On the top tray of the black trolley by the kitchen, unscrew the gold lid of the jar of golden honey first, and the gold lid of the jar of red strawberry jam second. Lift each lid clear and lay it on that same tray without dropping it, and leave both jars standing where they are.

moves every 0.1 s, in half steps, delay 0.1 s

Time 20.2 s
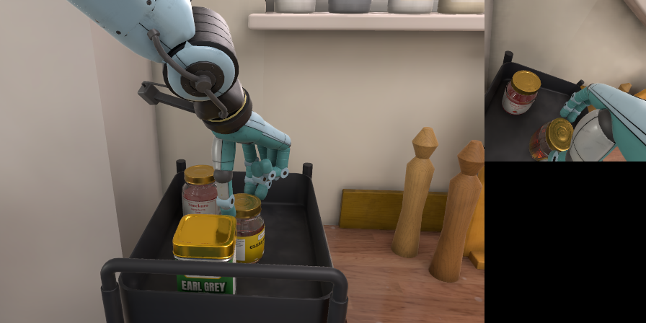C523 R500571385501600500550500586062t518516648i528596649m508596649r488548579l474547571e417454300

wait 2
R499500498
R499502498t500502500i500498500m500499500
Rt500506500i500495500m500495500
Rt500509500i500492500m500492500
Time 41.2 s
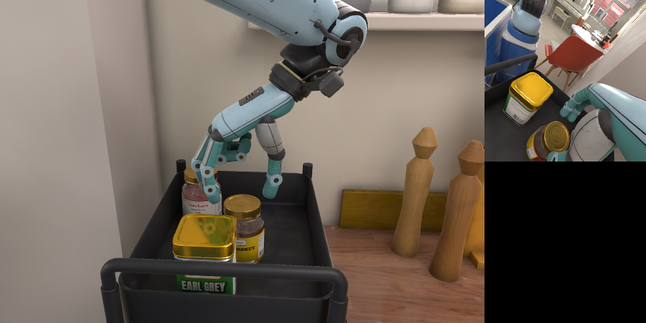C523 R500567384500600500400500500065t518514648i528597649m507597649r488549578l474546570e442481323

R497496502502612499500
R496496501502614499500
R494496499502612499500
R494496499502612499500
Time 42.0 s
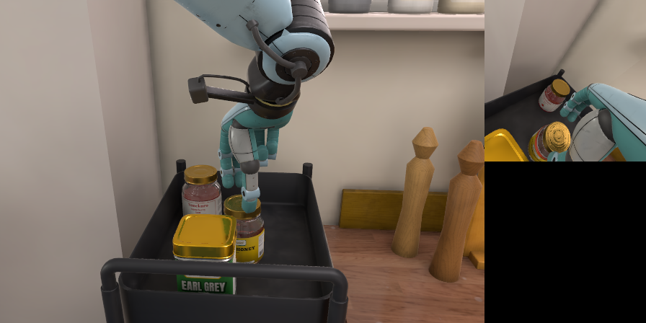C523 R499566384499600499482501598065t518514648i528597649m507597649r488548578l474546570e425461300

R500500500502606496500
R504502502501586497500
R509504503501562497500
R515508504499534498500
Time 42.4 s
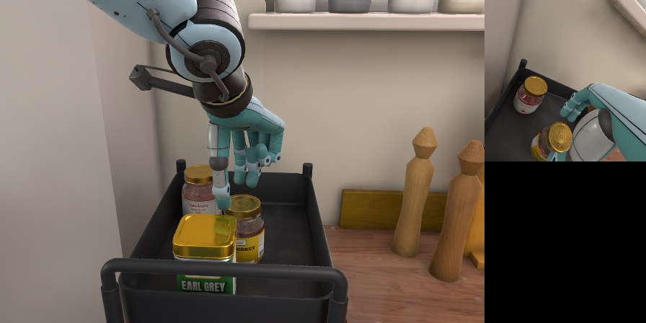C523 R497565384500600500542500591065t518514648i528597649m507597649r488548578l474546570e413455296

hold
hold
hold
R500506500t500501500i500499500m500499500
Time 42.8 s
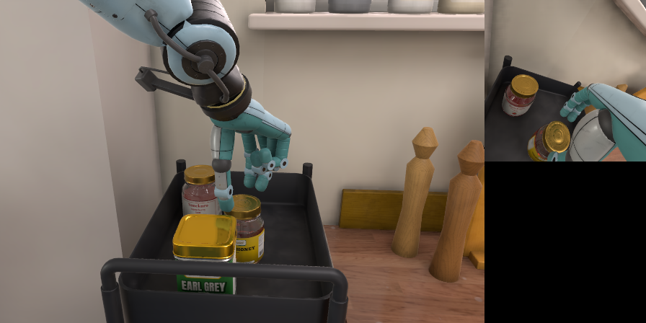C523 R500567384500600500551500586065t518514648i528597649m507597649r488548578l474546570e413455297

R506514501t500504500m500498500
R508516502t500508500i500496500m500496499r500500498l501501498
R506510501t499500500i500499500m500499500r500499500l501500501
Rt500497500m500501500r500500501
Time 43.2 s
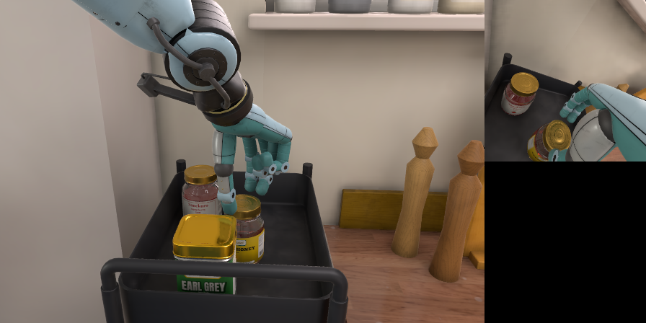C523 R501568384501600499550500586057t518519648i528594649m507594649r488548577l475547569e415456298

Rr500500501l500500501
Ri500501500
hold
hold
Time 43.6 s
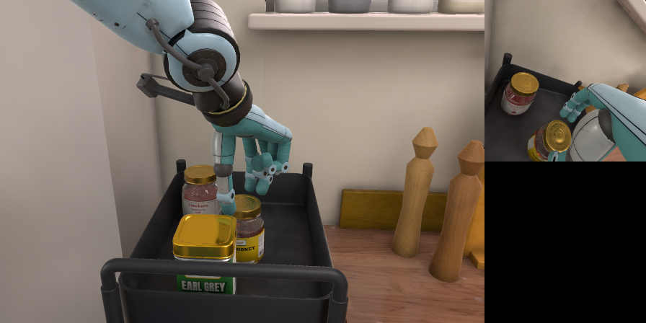C523 R501569384501600499550500586062t518516648i528595649m507596649r488548579l475547571e415456298

R501500497
R502502499
hold
R500500500
hold
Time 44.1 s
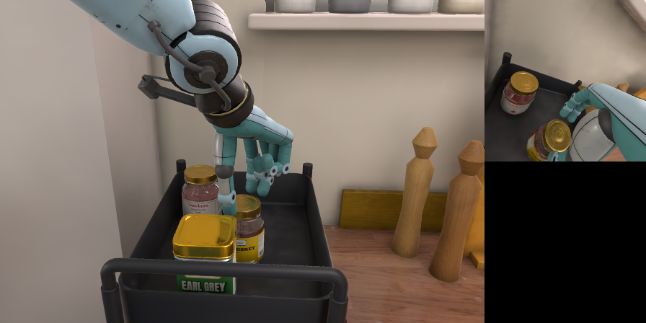C523 R501569384501600499550500586062t518516648i528595649m507596649r488548579l475547571e415456298

hold
Rt500504500i500496500m500497500
Rt500507500i500493500m500493500
Rt500510500m500490500
Rt500504500i500495500m500495500
Rt500499500i500499500m500499500
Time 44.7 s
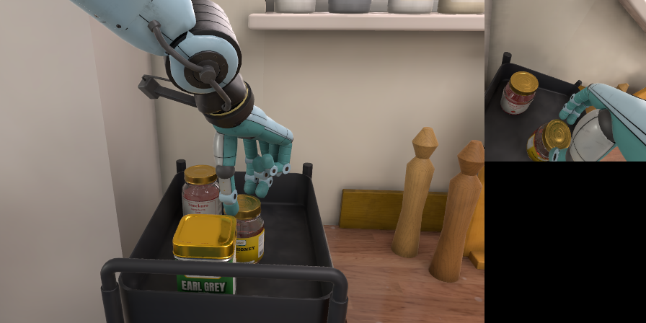C523 R501569384501600499550500586050t518521648i528589649m507589649r488548579l475547571e415456298

Rt500505499i500496499m500498499r500500499l500500499
R500504500r500500498l500500498
R500508500t500506499i500496499m500497499r500500497
R500514500t500506500i499496500m500497500l501500498
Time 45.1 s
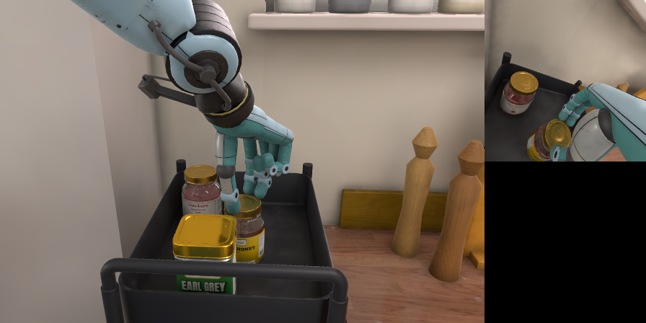C523 R501569384501600499550500586044t518524647i528587649m507586648r488548577l474547569e415456298

R499518498t500505500
R499520498r500501499
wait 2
R497522499
R496528498
R498536497
R498548497
R498558497
R496566498
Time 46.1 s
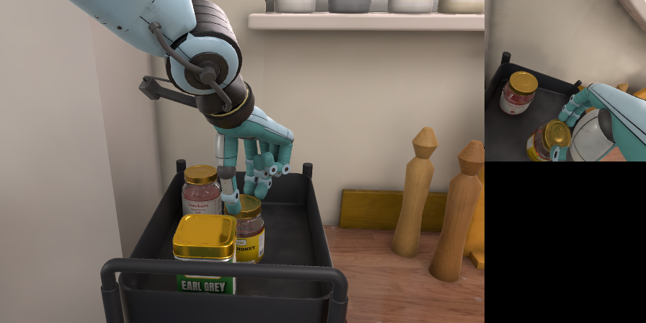C523 R501569384501600500551500586043t518524647i528585649m507584648r489549575l475547568e416456299

R496568498
R495566496501494502500
R495562496501486502500
R495560496501476502500
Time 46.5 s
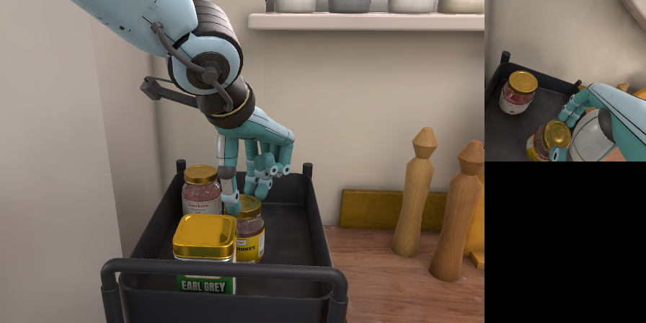C523 R501569384501600499550500586044t518523647i528585649m507584648r489549575l475547568e416456299

R493558497503466501500
R493556497503460501500
R493556497503458501500
R495558496500458500500
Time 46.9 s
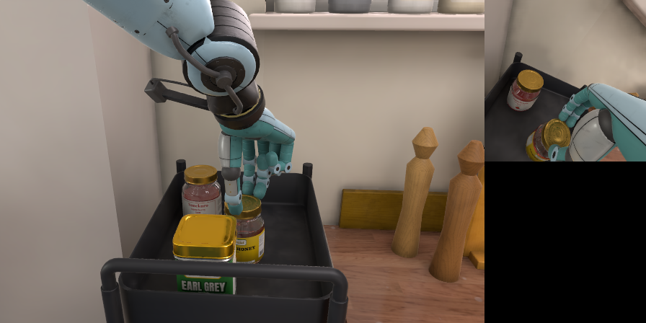C523 R502569384501600499535500594044t521523647i528586649m507584648r489549575l475547568e418459299

R495558496501458502500
R495558496501458502500
R495558496501458502500
R494558495501460502500
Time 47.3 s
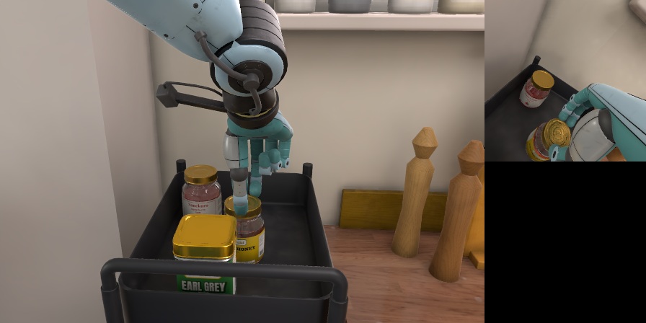C523 R501569385501600499511501599044t521524647i528586649m507584648r489549575l475547568e423462299

R495558493501460502500
R495558493501458502500
R497558495501460502500
R497558495501472502500
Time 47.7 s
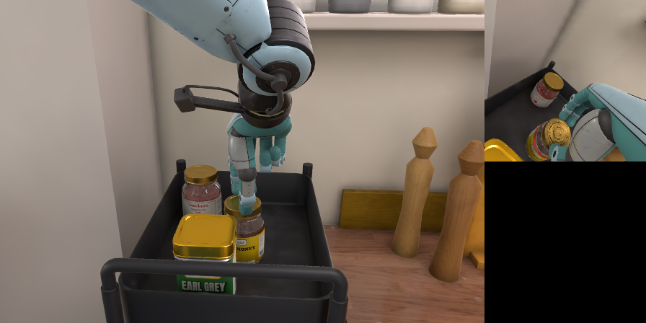C523 R501569385502600500487501599044t521525647i528587649m507585648r489549575l475547568e427465301

hold
hold
hold
R497558495499496503500
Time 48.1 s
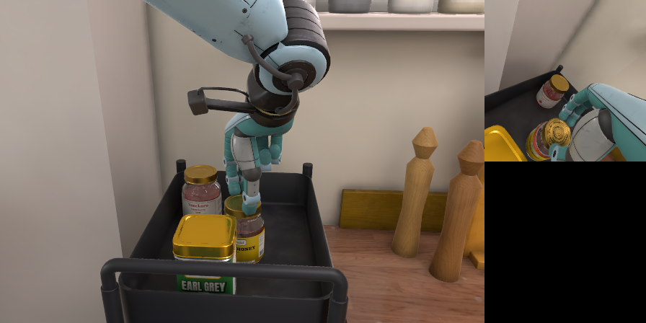C523 R501569385502600500476500597044t521525647i528588649m507585649r489549575l475547568e429467302

R495550496499490503500
R495544496499482503500
R495542496499470503500
R495544496499458503500
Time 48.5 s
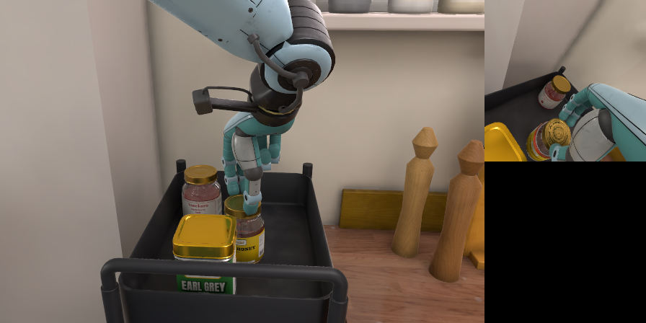C523 R501569385502600500470501595043t520525647i528588649m507585649r489549575l475547568e430467303

R498544497499440503500
R498544497499424503500
R498546497499414503500
R498546497499410503500
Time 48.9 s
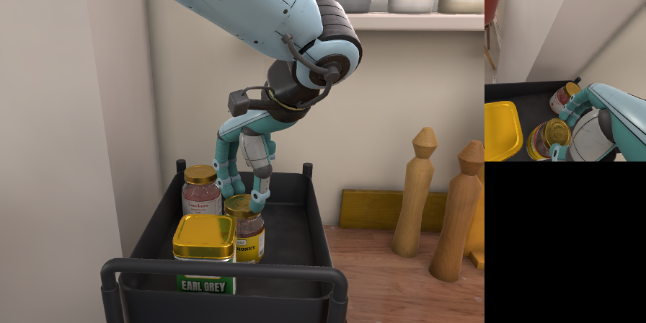C523 R501569385502600501437501578043t520526647i528588649m507586649r489549575l475547568e436472307

R499546496498410504500
R499546496498410504500
R501544494498410504500
R501544494497408502500
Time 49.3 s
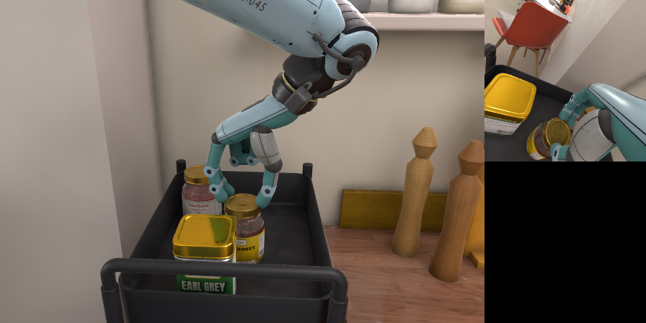C523 R501569385502600502406501533043t519526647i528589649m507587649r489549575l475547568e444481316

R501544497497408502500
R499544498497412502500
R500544500495426503500
R500544500495442503500
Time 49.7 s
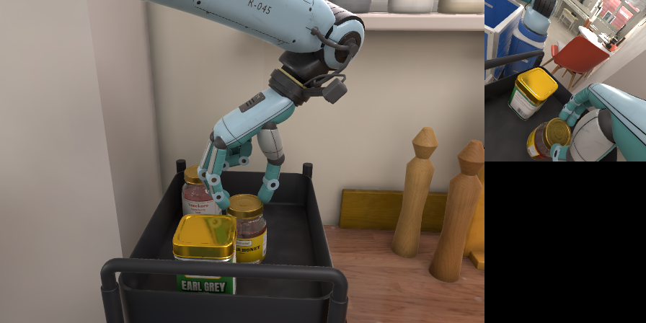C523 R501569384501600503402502479043t519526647i528588649m507586649r489549575l475547568e447488325

R500544500497464502500
hold
hold
hold
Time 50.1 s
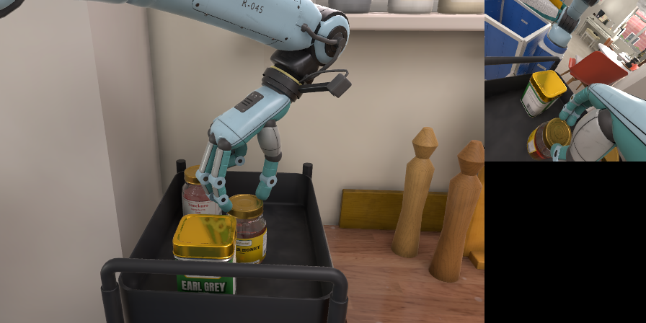C523 R501569384501600502408501460043t518526647i528588649m507587649r489549575l475547568e446491330

R500512500498500501500
R500522500
R500518500
R500512500i500494499m501496499
R500506500t499500500i500498500m501500500r500500501l500500501
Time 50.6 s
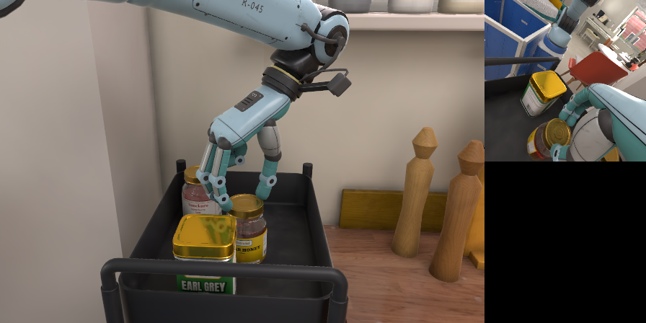C523 R501569384501600501408501460043t518526647i528588649m507586649r489549575l475547568e446491330

R500500500498500501500t500493500i500505500m500507500r500500502l500500502
R500496500498502501500t500488500i500510500m500512500r499500502
R500492500498508501500t500487501i500510500r499500502l500500502
R497488499500522500500
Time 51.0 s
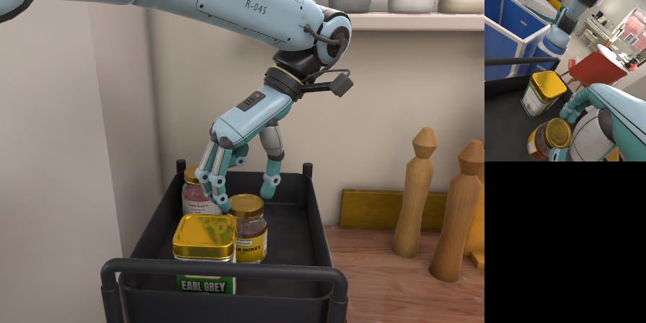C523 R501569384500600501408500461060t518517648i528595649m507595649r488549577l475547570e447491330

R492484498500540500500t500498500r500499501
R484486499502568499500
R480486499501592497500
R479488497501608497500
